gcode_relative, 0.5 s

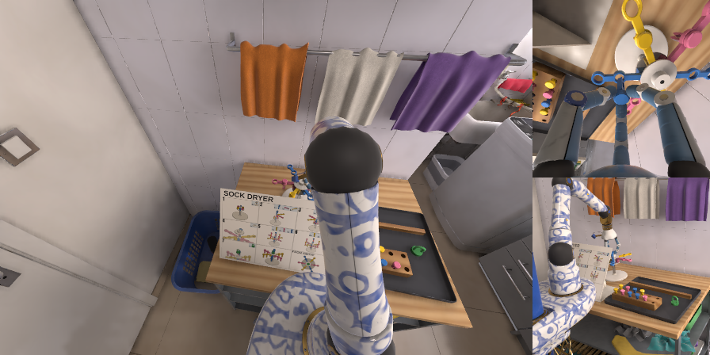R 524 61 196, 12 -3 -99, 99 1 12, 18, tips 0 -16 146, 15 8 146, -16 9 146. Base. Camera 17 164 797, 66 11 -74, 17 -99 0

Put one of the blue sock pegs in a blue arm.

G91 G1 X-0.2 Y-0.5 Z-1.9 A0.0 B0.0 C0.0 S3.1
M100 (thumb) 0.0 -0.4 1.0
M100 (index) -0.2 1.5 0.6
